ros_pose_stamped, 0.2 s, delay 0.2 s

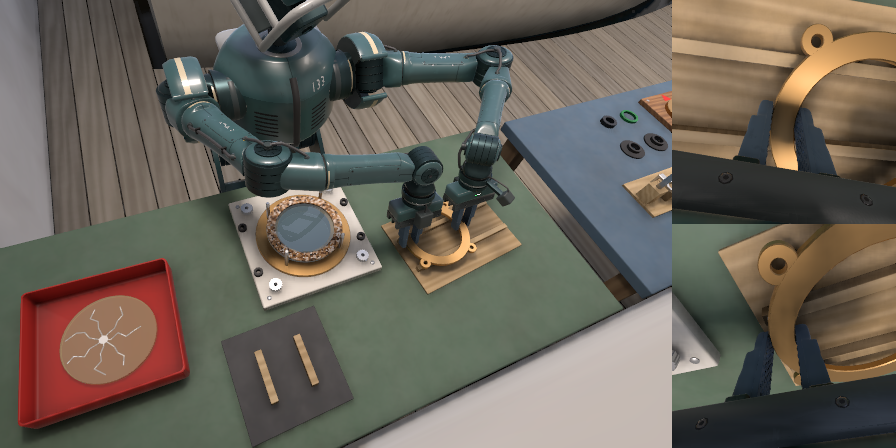R 469 169 889, 26 0 -96, 1 100 0, 22. L 469 317 888, 27 1 -96, 1 -100 -1, 22. Base. Camera 787 -248 1652, -45 30 -84, 39 91 11
right_pose: {position: {x: 0.4689, y: 0.1687, z: 0.8887}, orientation: {x: 0.004, y: 0.991, z: 0.001, w: 0.133}}
right_gripper: {position: 0.0219}
left_pose: {position: {x: 0.4692, y: 0.3174, z: 0.8875}, orientation: {x: -0.991, y: -0.002, z: -0.136, w: 0.004}}
left_gripper: {position: 0.0220}
base: {forward: 0.0000, left: 0.0000, turn_left: 0.000}

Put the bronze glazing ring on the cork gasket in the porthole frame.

right_pose: {position: {x: 0.4511, y: 0.1144, z: 0.9398}, orientation: {x: 0.002, y: 0.991, z: 0.002, w: 0.134}}
right_gripper: {position: 0.0109}
left_pose: {position: {x: 0.4491, y: 0.2629, z: 0.9381}, orientation: {x: -0.990, y: 0.007, z: -0.138, w: 0.004}}
left_gripper: {position: 0.0111}
